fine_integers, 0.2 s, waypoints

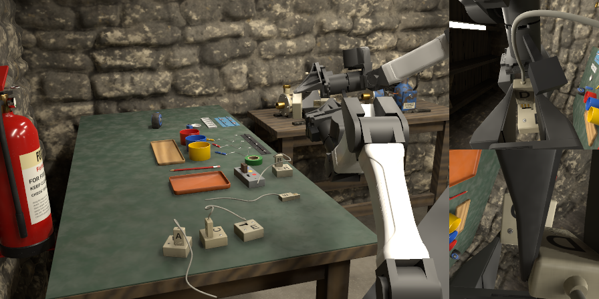R 539 -228 1095, 81 57 -13, -16 44 88, 54. L 438 -234 1092, 68 -63 38, 14 -40 -91, 24. Camera -67 871 1357, 59 -74 -31, -79 -62 -3
53890,-22798,109549,4567,18218,12410,5434,43839,-23397,109183,-7468,13193,-21399,2402

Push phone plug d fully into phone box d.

53848,-22794,109819,4568,18217,12409,4965,44673,-23699,108849,-7467,13194,-21400,1403
